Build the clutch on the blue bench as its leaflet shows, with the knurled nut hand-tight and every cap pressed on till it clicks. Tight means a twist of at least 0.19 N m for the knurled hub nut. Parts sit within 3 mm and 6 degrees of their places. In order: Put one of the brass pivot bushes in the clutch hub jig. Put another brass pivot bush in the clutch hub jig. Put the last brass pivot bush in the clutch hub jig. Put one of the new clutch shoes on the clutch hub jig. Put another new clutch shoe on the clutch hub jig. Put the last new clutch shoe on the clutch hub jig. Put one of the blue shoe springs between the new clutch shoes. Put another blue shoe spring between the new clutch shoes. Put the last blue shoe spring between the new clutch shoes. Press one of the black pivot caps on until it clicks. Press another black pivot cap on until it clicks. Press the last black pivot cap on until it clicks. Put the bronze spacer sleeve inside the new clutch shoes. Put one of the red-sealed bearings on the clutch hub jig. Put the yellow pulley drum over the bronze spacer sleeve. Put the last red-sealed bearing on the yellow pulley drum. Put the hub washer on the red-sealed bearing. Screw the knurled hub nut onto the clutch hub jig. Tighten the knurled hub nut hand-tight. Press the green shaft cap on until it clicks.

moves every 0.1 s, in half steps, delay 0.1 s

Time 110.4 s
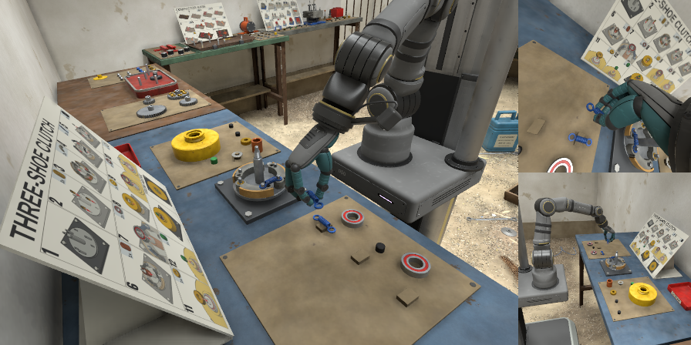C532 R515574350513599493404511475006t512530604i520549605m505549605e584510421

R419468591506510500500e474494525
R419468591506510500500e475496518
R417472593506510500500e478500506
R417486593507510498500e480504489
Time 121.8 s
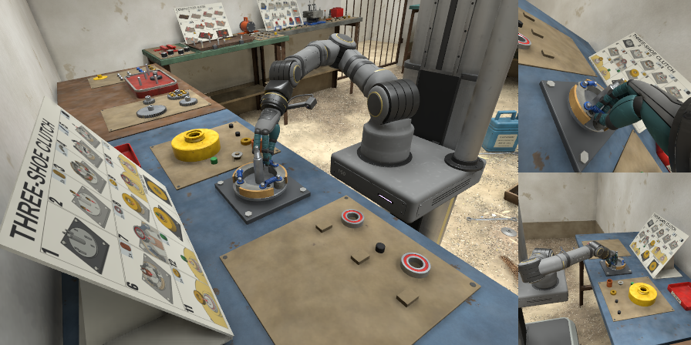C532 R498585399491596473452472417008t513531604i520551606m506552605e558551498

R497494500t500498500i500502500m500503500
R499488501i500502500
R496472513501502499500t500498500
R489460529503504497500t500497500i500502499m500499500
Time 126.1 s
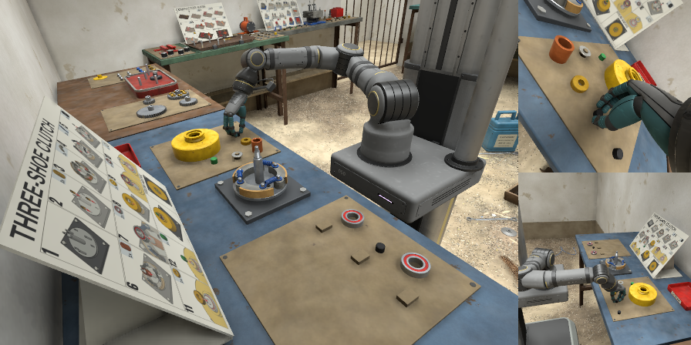C532 R476596462500600500430500429012t513528605i520553605m506552605e567559503

R499500499t500501500i500495500m500499500
Rt500503499i499499500m500498499
R499498499t500508497i499498499m499497498
R500494497t501512496i499497499m499495498
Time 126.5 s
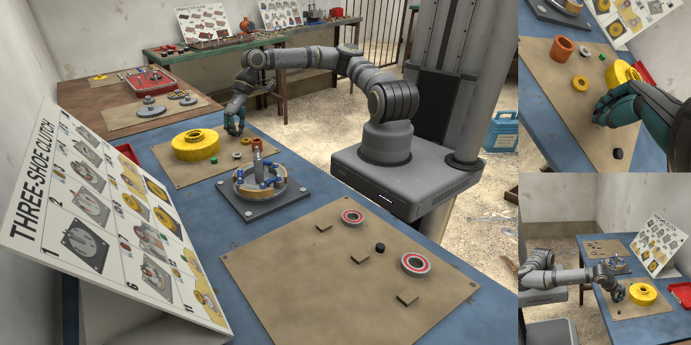C532 R476596462500600500430500429010t513528605i521550606m506551606e567559503

R502476486t500510497
R509458467
R517452436i499496498
R526456406500498500500t500508498e494466489
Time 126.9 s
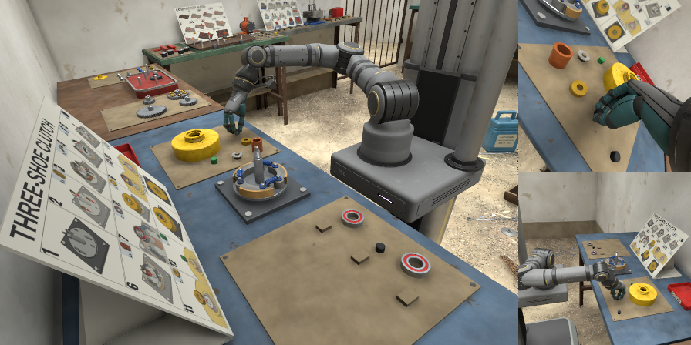C532 R476592460500600500430500429007t513530605i520550606m505551606e567557503

R530464385e487464485
R532468376t500509497e481464482
R534472375499498499500t500510497i499496499m500494498e478456476
R535472376t501511496i499495499m500494497e475454471
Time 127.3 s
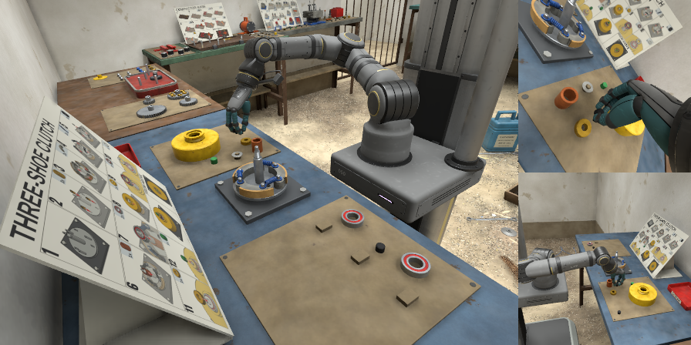C532 R482584439500600500431500428007t513530605i520550605m505551606e564548499

R535474376500496500500e469452465
R535476376t500511496
R535480376
R533484382499498499500
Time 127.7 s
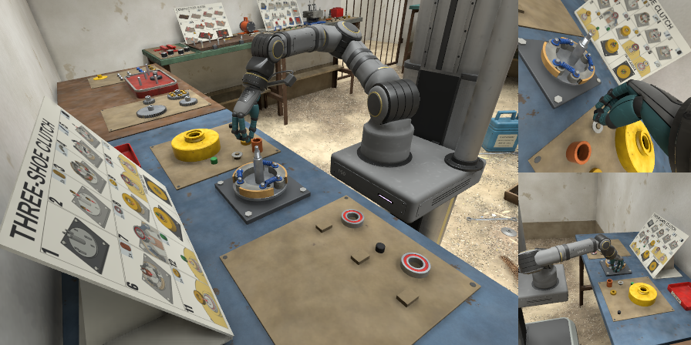C532 R488580416500600501432500427007t513531604i520550606m505550605e558539492

R526498403
R518510432
R510514463
R504510484
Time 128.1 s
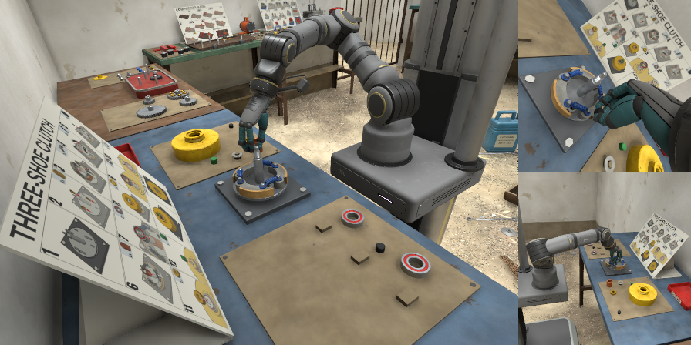C532 R493580400501600500432501426006t512531604i521551606m505550605e554533485

hold
R499502499
Rt501510497i498493497
hold
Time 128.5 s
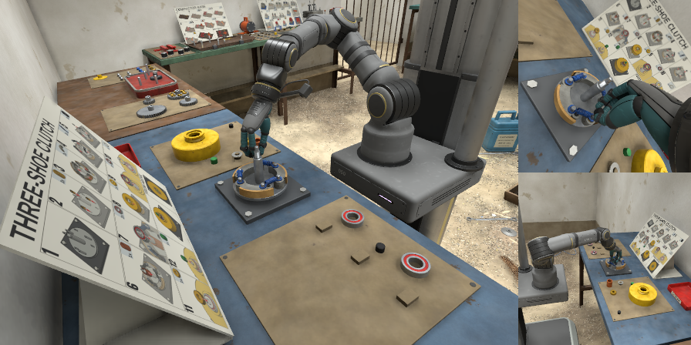C532 R493581399501600500432500426006t512531604i521551606m505550605e554533485

hold
Rt501507498i499496499m500497499
R499500501
hold
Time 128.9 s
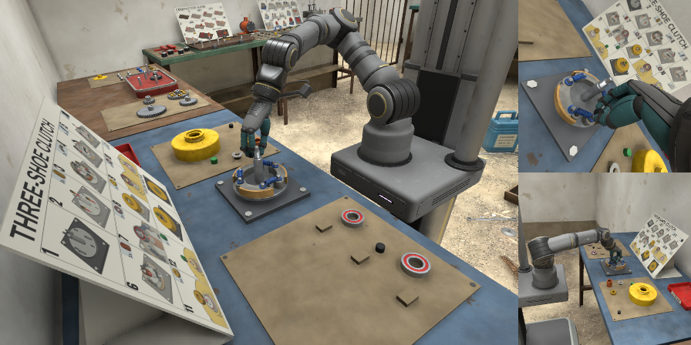C532 R493581399500600500432500426007t512530605i520550605m505550605e554533485

R499500501i499495498
hold
hold
R500506503499500504500
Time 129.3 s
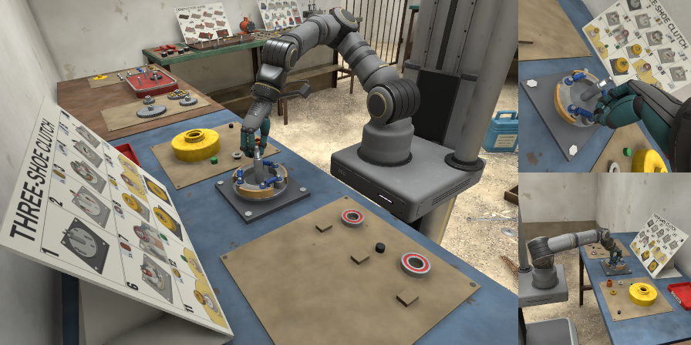C532 R493581399500600500432500426007t512530605i520550605m505550605e554533485

R500512506496500507500
R500514506
R500512503
R500510500
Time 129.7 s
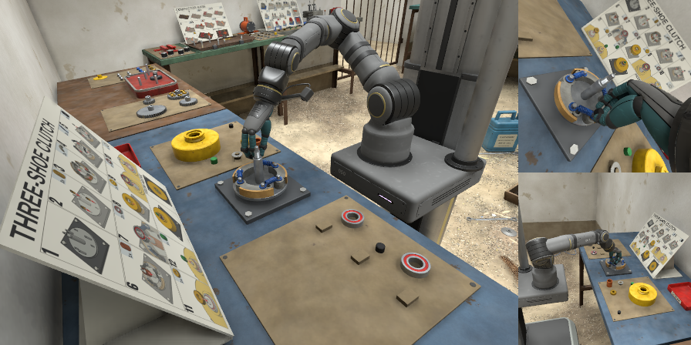C532 R493583400497600498432497426007t512530605i520550605m505550605e555533486

R500510500
R500508500
hold
hold
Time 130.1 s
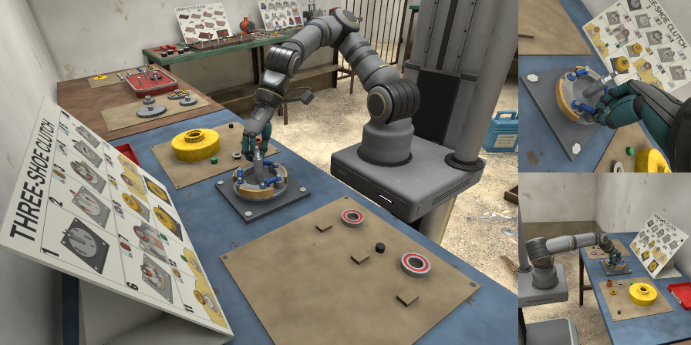C532 R493584400497600498432497426007t512530605i520550605m505550605e555533486

hold
R500502500t502512496i498493498m500495498
Rt503517494i498491497m500493497
R500506500i498490497
R499510499m500492497
